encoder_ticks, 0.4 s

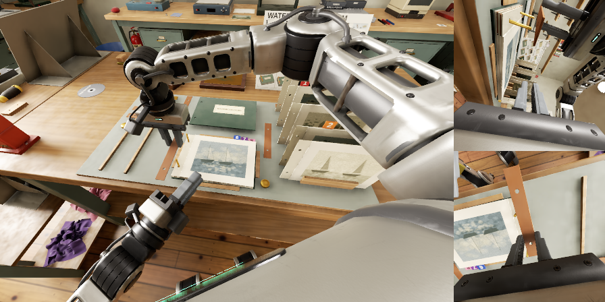R joints 92 10 -99 83 -87 82 -80, 454 11 81, 1 0 -100, 47 88 1, 23. L joints -12 34 -45 129 4 -4 -76, 310 -20 87, 60 -80 4, 3 6 100, 10. Torso joints 427. Base. Head -20 52. Camera 111 -26 433, 58 -21 -79, -34 -94 0
3096,2163,924,2990,1055,2978,1140,23,1917,2437,1539,3521,2096,2001,1180,10,427,0,0,2048,1820,2639

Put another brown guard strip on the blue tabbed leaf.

3094,2173,924,2982,1055,2977,1124,0,1917,2437,1539,3521,2096,2001,1180,10,427,0,0,2048,1820,2639
